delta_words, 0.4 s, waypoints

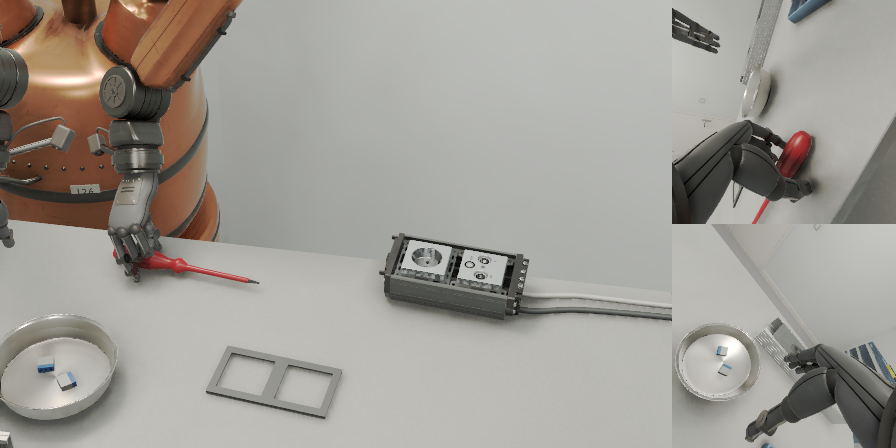R -385 844 930, 0 100 0, -16 0 -99, 81, tips 13 -10 103, 18 89 104, 3 90 105, -11 90 102. L -247 974 1092, 27 96 -9, 29 1 96, 33, tips 12 -8 105, 12 -70 106, 5 -37 63, -8 -34 56. Camera 987, 0 64 77, 100 0 0

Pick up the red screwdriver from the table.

L right 0 ccw 1 close 8t500495500i500508500m499500499r500500499
